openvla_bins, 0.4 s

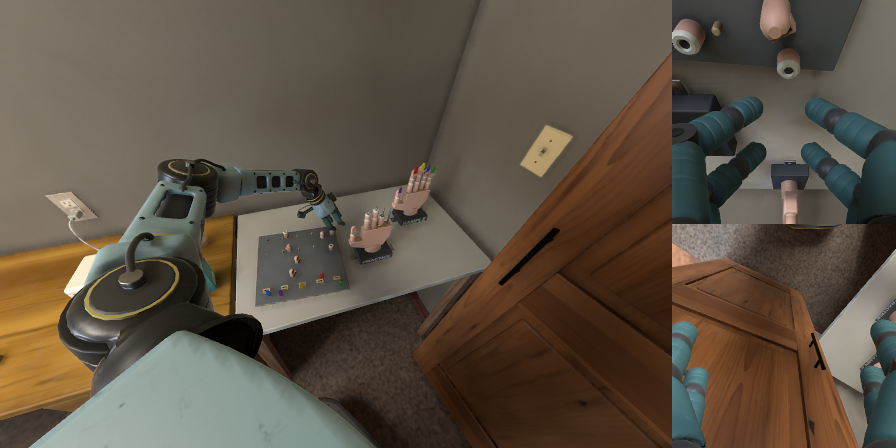R 365 -15 80, 0 70 71, -78 -45 44, 112, tips 19 -66 131, 19 66 131, -19 66 131, -19 -66 131. L 1 -10 815, 44 53 72, -27 -69 67, 27, tips 18 21 131, 19 -22 131, -19 -21 131, -19 21 131. Base. Head 39 46. Camera 652, 0 -70 -72

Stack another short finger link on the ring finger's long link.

128 128 128 128 128 128 255 128 128 128 128 128 128 128 128 128 128 128 128 127 132 133 128 128 128 62 128 128 128 128 128 128 128 128 128 128 128 128 128 128 128 128 128
